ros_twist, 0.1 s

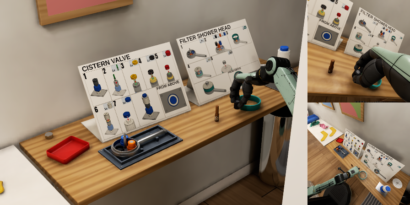R 508 -202 65, 23 10 -97, 88 -45 16, 19, tips 19 34 148, 31 72 150, 8 72 150, -13 48 73. Base. Camera -368 1170 908, 62 -63 -46, -73 -69 -4

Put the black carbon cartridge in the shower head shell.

twist: {linear: {x: 0.050, y: 0.141, z: 0.157}, angular: {x: -0.05, y: 0.06, z: 0.17}}
gripper: {position: 0.004}
thumb: {thumb_x: 0.007, thumb_y: 0.024, thumb_z: -0.013}
index: {index_x: 0.000, index_y: 0.000, index_z: 0.000}
middle: {middle_x: -0.008, middle_y: -0.014, middle_z: -0.009}
ring: {ring_x: 0.000, ring_y: 0.000, ring_z: 0.000}
cmd_vel: {linear: {x: 0.000, y: 0.000}, angular: {z: 0.00}}
